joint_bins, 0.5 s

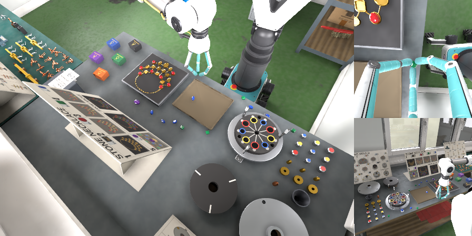R joints 105 62 -94 132 -91 88 105, 384 -185 21, 0 0 -100, -83 56 0, 10, tips 0 -8 199, 10 6 199, -12 7 200. Torso joints 187. Base. Camera 898 60 668, -37 -29 -88, -51 86 -7

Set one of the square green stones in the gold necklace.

137 157 136 97 140 141 21 0 128 128 128 129 129 129 127 129 129 128 128 128 128
